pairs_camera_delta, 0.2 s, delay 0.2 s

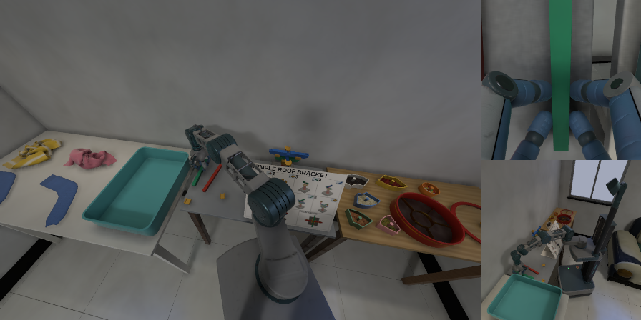R -242 37 1024, 0 67 74, -52 -63 57, 30, tips 0 -25 157, 25 0 157, 0 25 157, -25 0 157. Base. Head -15 48. Camera 1553, 0 -67 -74

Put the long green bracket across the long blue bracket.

position x=+0 y=+0 z=+0 grip=-19 thumb thumb_x=+0 thumb_y=+10 thumb_z=-5 index index_x=-17 index_y=+0 index_z=-9 middle middle_x=+0 middle_y=-18 middle_z=-9 ring ring_x=+18 ring_y=+0 ring_z=-9 | base forward=+0 left=+0 turn_left=+0.0
